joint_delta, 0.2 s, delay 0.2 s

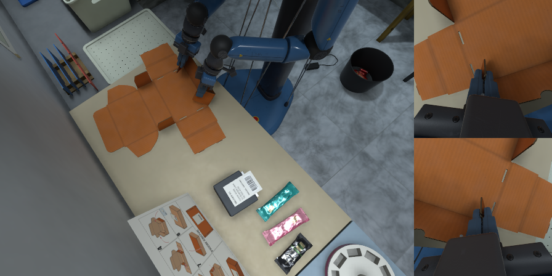R joints -30 -12 113 -14 -78 -2, 420 -79 832, 44 -1 -90, 47 -85 25, 6. L joints -27 -13 114 -12 -77 -7, 422 92 833, 44 0 -90, -50 -83 -25, 6. Torso joints 710. Base. Camera 595 532 1617, -12 -31 -94, -87 50 -5

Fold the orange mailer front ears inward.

R428483490475512209494 L428478494475514207494 B500500500
